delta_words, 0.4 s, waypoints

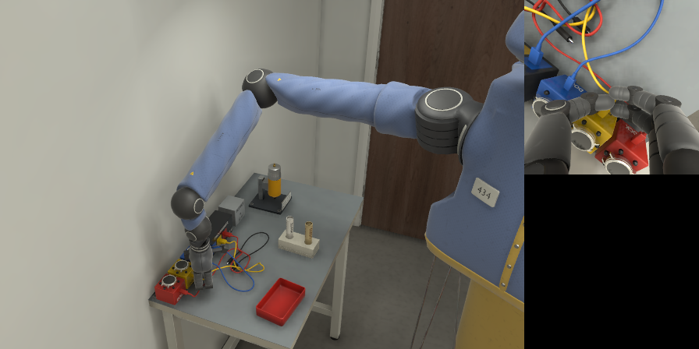R -207 1212 1268, -4 97 24, 15 24 -96, 0, tips 0 -7 157, 15 5 160, -15 9 160. Base. Camera 1243, -1 54 84, 100 2 0

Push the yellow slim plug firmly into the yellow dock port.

R left 9 away 4 tipaway 0t500504498i500497498m500493497 B500500500
